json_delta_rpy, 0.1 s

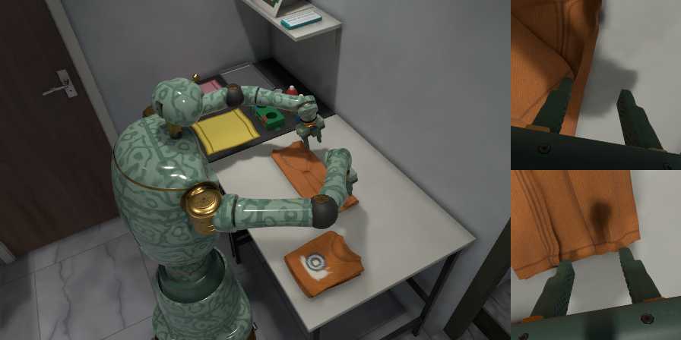R 595 -200 869, 19 1 -98, 98 0 19, 48. L 665 113 867, 18 0 -98, 98 -1 18, 48. Base. Camera -41 -961 1990, 26 66 -70, 89 -44 -8

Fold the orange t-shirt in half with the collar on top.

{"right": {"position": {"x": 0.3, "y": -0.5, "z": 0.4}}}
